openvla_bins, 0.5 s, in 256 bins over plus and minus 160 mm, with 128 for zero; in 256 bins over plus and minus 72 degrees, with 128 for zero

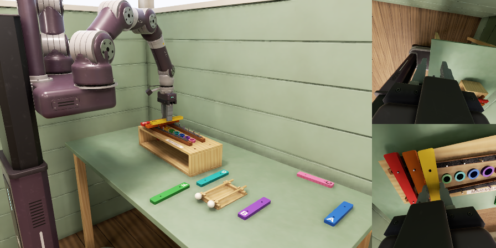R -91 -31 1348, -1 96 30, 59 24 -77, 29. L -625 -147 1424, 0 96 30, 80 -17 57, 37. Base. Camera 1298, 0 -95 -30

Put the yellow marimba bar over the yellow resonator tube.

128 132 130 128 128 128 51 128 128 128 128 128 128 101 128 128 128
